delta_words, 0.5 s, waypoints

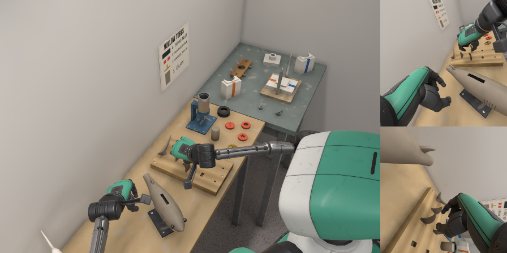R -23 953 830, 15 86 49, -88 -11 47, 15, tips 15 26 125, 16 68 126, 6 43 74, -10 40 66, -22 39 60. L -174 920 623, 22 96 19, 14 16 -98, 16, tips 15 -25 124, 16 -69 126, 6 -43 74, -10 -40 66, -22 -39 59. Base. Camera 1056, 0 69 72, 100 1 0

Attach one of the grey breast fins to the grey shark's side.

R right 1 down 8 near 1 tipnear 1 close 8t500507500i500494500m500501500r500501499l500500500 L left 1 down 1 near 2 ccw 1 close 1t500500500i500500500m500500500r500500499l500500500 B500500500
